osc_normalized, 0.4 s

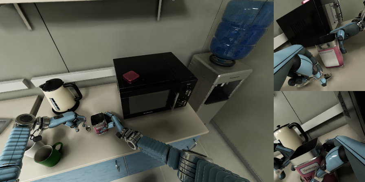R 452 224 52, -23 90 -37, 97 25 1, 76, tips 16 44 128, 25 135 128, 7 136 127, -11 137 123, -27 133 106. L 427 341 62, -17 -22 -96, -74 67 -3, 3, tips 17 -69 127, 16 -108 127, 7 -70 81, -9 -63 72, -21 -61 63. Camera 103 2 691, 71 1 -71, 2 -100 0

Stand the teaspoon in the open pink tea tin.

[0.000, 0.000, 0.000, 0.000, 0.000, 0.000, -0.12, 0.007, -0.002, 0.005, 0.000, 0.000, 0.000, -0.005, -0.009, 0.008, 0.000, 0.000, 0.000, 0.000, 0.000, 0.000, 0.067, 0.009, -0.040, -0.001, 0.000, -0.014, 0.95, 0.000, 0.000, 0.000, 0.000, 0.000, 0.000, 0.000, 0.000, 0.000, 0.000, 0.000, 0.000, 0.000, 0.000, 0.000]
